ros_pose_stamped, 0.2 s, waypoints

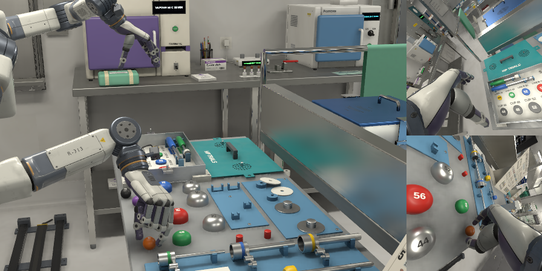R 305 -560 25, -29 -18 -94, 50 -87 1, 22, tips 15 22 124, 15 72 125, 7 44 74, -10 40 66, -21 39 60. L 520 31 293, 0 0 -100, -100 0 0, 96, tips 15 12 123, 21 -106 124, 4 -106 125, -13 -107 122, -28 -104 102. Base. Camera -30 -1433 526, 45 85 -29, 88 -47 -1
right_pose: {position: {x: 0.3050, y: -0.5603, z: 0.0249}, orientation: {x: 0.951, y: 0.254, z: -0.167, w: 0.047}}
right_gripper: {position: 0.0215}
right_thumb: {thumb_x: 0.0149, thumb_y: 0.0215, thumb_z: 0.1242}
right_index: {index_x: 0.0149, index_y: 0.0719, index_z: 0.1254}
right_middle: {middle_x: 0.0066, middle_y: 0.0442, middle_z: 0.0738}
right_ring: {ring_x: -0.0097, ring_y: 0.0404, ring_z: 0.0658}
right_little: {little_x: -0.0215, little_y: 0.0392, little_z: 0.0597}
left_pose: {position: {x: 0.5202, y: 0.0315, z: 0.2930}, orientation: {x: 0.708, y: -0.707, z: 0.000, w: 0.000}}
left_gripper: {position: 0.0960}
left_thumb: {thumb_x: 0.0151, thumb_y: 0.0120, thumb_z: 0.1231}
left_index: {index_x: 0.0211, index_y: -0.1056, index_z: 0.1242}
left_middle: {middle_x: 0.0040, middle_y: -0.1062, middle_z: 0.1253}
left_ring: {ring_x: -0.0125, ring_y: -0.1069, ring_z: 0.1215}
left_little: {little_x: -0.0281, little_y: -0.1044, little_z: 0.1022}
base: {forward: 0.0000, left: 0.0000, turn_left: 0.000}

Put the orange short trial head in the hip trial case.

right_pose: {position: {x: 0.3051, y: -0.5602, z: 0.0186}, orientation: {x: 0.951, y: 0.256, z: -0.167, w: 0.046}}
right_gripper: {position: 0.0140}
right_thumb: {thumb_x: 0.0149, thumb_y: 0.0265, thumb_z: 0.1242}
right_index: {index_x: 0.0149, index_y: 0.0670, index_z: 0.1253}
right_ring: {ring_x: -0.0098, ring_y: 0.0406, ring_z: 0.0651}
right_little: {little_x: -0.0210, little_y: 0.0393, little_z: 0.0597}
left_pose: {position: {x: 0.5200, y: 0.0314, z: 0.2930}, orientation: {x: 0.708, y: -0.707, z: 0.001, w: 0.001}}
